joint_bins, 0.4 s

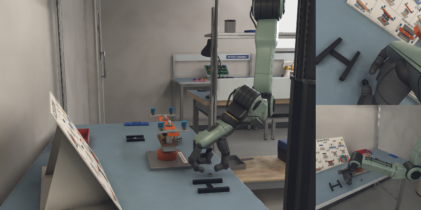R joints -69 7 102 -30 -86 52, 344 439 14, 0 0 -100, 98 22 0, 16, tips 22 32 128, 23 82 130, 8 52 89, -13 49 79. Torso joints 716. Base. Camera 414 1386 389, 9 -98 -17, -100 -9 -1

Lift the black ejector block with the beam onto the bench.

128 141 161 127 88 104 31 128 126 129 128 129 129 128 128 130 128 127 130 128 128 128 128
